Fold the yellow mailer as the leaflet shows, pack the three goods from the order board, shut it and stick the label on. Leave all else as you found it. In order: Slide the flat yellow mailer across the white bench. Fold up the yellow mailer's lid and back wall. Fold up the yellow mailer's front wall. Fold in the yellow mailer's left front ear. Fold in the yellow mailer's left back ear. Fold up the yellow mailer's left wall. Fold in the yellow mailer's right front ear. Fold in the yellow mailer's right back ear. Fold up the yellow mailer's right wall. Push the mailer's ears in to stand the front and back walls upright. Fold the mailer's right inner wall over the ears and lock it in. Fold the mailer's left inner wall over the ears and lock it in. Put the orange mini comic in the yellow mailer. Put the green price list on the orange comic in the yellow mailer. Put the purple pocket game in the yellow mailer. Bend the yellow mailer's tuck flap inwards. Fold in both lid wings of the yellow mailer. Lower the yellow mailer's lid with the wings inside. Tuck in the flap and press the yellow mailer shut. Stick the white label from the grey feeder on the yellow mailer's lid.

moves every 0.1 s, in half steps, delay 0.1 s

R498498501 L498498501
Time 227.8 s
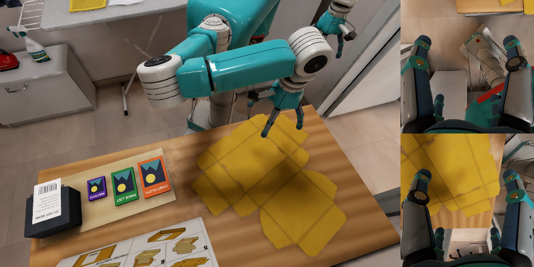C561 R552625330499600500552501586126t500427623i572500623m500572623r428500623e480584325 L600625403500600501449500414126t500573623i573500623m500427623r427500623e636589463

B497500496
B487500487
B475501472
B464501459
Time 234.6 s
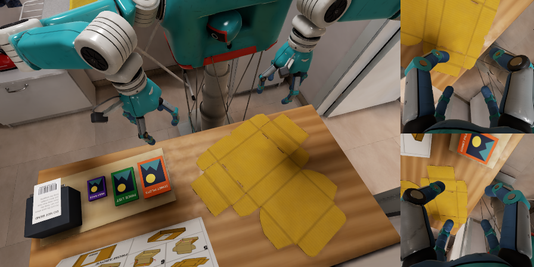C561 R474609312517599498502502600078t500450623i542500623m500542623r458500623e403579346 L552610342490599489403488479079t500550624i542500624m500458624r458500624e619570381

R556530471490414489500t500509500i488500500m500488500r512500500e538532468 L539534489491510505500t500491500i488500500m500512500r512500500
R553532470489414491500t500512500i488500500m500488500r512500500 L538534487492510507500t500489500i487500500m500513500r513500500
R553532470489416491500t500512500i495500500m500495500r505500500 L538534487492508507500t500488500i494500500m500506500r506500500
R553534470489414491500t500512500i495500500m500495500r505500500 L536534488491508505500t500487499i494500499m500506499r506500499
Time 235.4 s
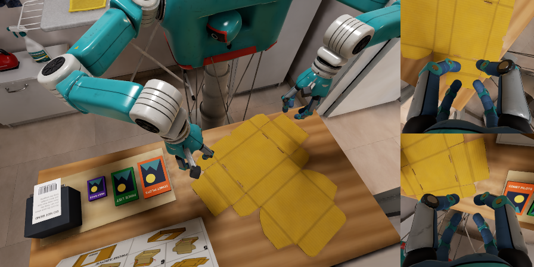C561 R497625298526597504408523532031t500475622i520500621m500520621r480500621e423593333 L568626336479596479403477493032t500526622i519500621m500481621r481500621e636584389

R547534476466426494500t500516494i481500490m500481490r519500490 L532536489493508504500t500485494i483500491m500517491r517500491
R544534475466426494500t500499501i501500501m500501501r499500501 L532534489493508504500t500500501i503500501m500497501r497500501
R545536476466426494500t500495503i510500504m500510504r490500504 L532534489491508505500t500503503i509500504m500491504r491500504
R545536476467430496500 L531534492491508505500t500507504
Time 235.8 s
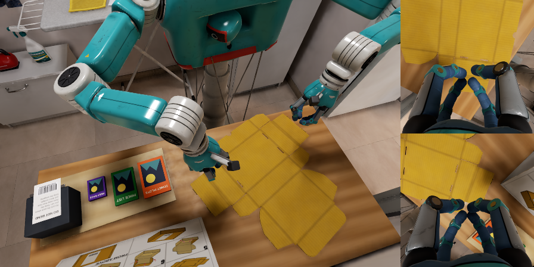C561 R508633293529595495408527472017t500482621i512500619m500512619r488500619e430597330 L575634333474593475404473501020t500520621i514500619m500486619r486500619e642590394

R543532477469432496500 L529532492494508506500t500502501
R541532478469432496500 L527532491494508506500
R541532478469434496500 L527532491493508504500i501500500m500499500r499500500
R539532478471438495500 L527530491493506504500
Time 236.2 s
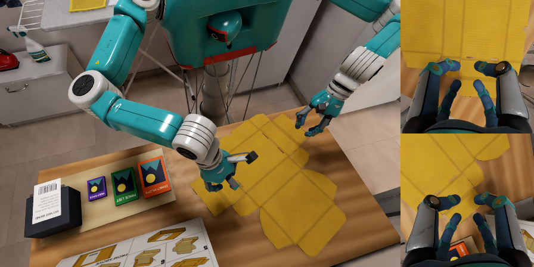C561 R517641287536593491435518426033t500477623i523500623m500523623r477500623e436602329 L581642330468591472405469508034t500524623i524500623m500476623r476500623e646596399

R535532480473438494500 L525530492493506504500
R533530480473440496500 L525530492493506504500
R534528482473444496500 L523528492493506504500
R532524483475448496500 L521524493495506504500
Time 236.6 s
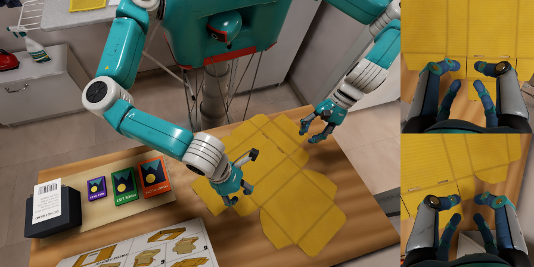C561 R525648283543590491474502403033t500477623i524500623m500523623r477500623e442606329 L586649328464588469407467514034t500524623i524500623m500476623r476500623e648601403

R520516489484466497500 L514514497
hold
R501496502498498501500 L499496503498500501500
hold
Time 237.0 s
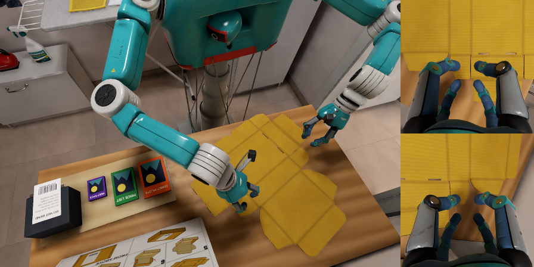C561 R529652280546588492494494400034t500477623i524500623m500523623r477500623e446608329 L589652327462587469408465516034t500524623i524500623m500476623r476500623e649604405

hold
L498498501
hold
R499496503 L498496501
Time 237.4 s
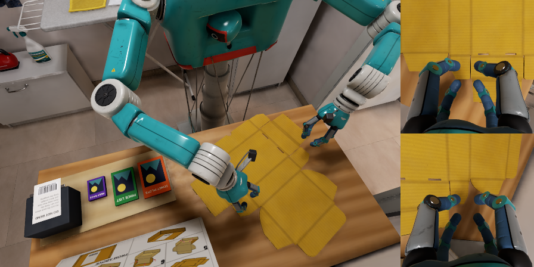C561 R529651280546589491494493400034t500477623i524500623m500523623r477500623e446608329 L588652327462587468408465517034t500524623i524500623m500476623r476500623e649604405

R497494503 L497494503
R497494503
hold
hold
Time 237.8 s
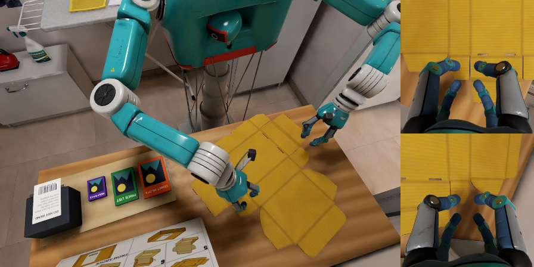C561 R529651281546589491494493400034t500477623i524500623m500523623r477500623e446608329 L588651327462587468408465517034t500524623i524500623m500476623r476500623e649604405

hold
R499522485 L517518501
R497548472 L534542499
R497564467499500498500 L539560497
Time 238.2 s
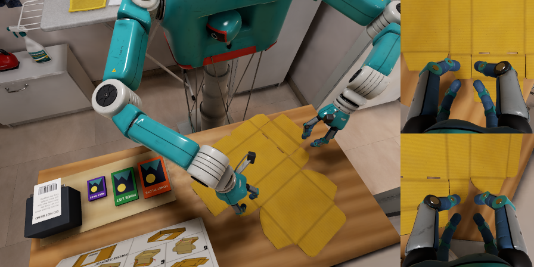C561 R528655279546589491494493400034t500477623i524500623m500523623r477500623e447608329 L590654327462587468408465517034t500524623i524500623m500476623r476500623e649604406

R499564471497500499500 L532562500499500498500
R497564480 L520560502
R498560488 L513556502499500498500
R500550494 L509546501
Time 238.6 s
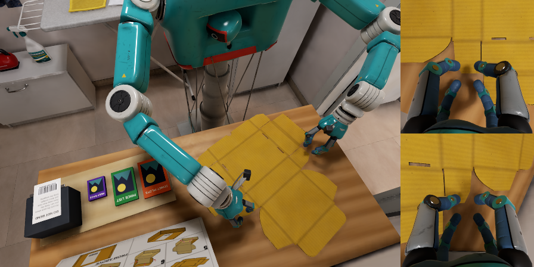C561 R528669273546588491494493400034t500477623i524500623m500523623r477500623e452614330 L596668326462587468407466517034t500524623i524500623m500476623r476500623e649611408

R499534503 L503532503
R495516529504504501500 L496516512500504500500
R493504555511508503500 L493506523503510501500
R489500563518510504500 L497504528503512503500
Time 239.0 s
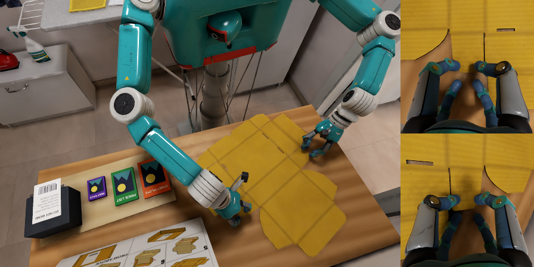C561 R527676277546589492492495400034t500477623i524500623m500523623r478500623e453617331 L597673327462587468408466519032t500524623i524500623m500478622r479500622e648614409

R486500559524510502500r497500501 L505504528501514504500r496500502
R485500562528512501500 L511504528503516501500m500497502r495500502
R484502566530514502500r496500501 L514504529502518499500m500496502r494500502
R485502568532516502500 L514504529502520499500m500494502r493500502
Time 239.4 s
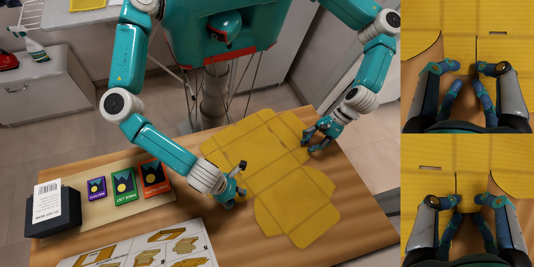C561 R525676290544590504484512402034t500477623i524500623m500523623r479500622e446619332 L598673332457586473411465528031t500524623i524500623m500480622r480500622e650614412

R484502571532518500500r495500502 L515504531502520499500r492500503
R484502573527518499500r494500502 L512504530502518499500m500493502
R484502573521516499500r493500502e457524523 L510504530502518499500m500492503r491500503
R486504572515516499500r493500502 L508504529502518499500r490500503
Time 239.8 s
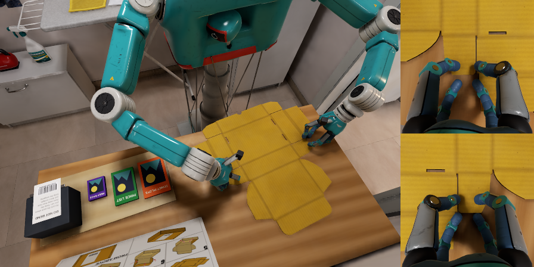C561 R522676304545588516472531409033t500477623i524500623m500523623r479500622e438621335 L600673338454586479416465540032t500524623i524500623m500478622r479500622e652614415

R488504570506516500500r493500502 L507504527502516499500m500492503
R491504562502514499500m500502501 L506506525502514499500r490500503
R494504551502510499500 L505506521502512499500
R496504531r492500503 L503508516m500493502
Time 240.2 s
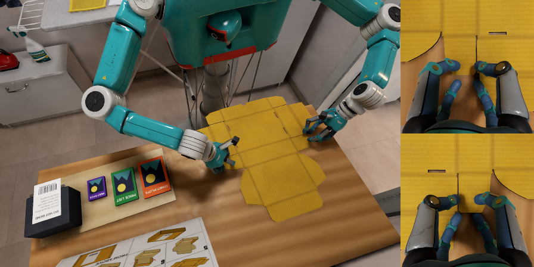C561 R520676317548587514462534414032t500477623i524500623m500522623r478500622e429625339 L602673342452586484421465550033t500524623i524500623m500477623r478500623e653613417

R498504513m500503501 Lr490500502
L501508508504500501500
Rr491500503
Rm500503501
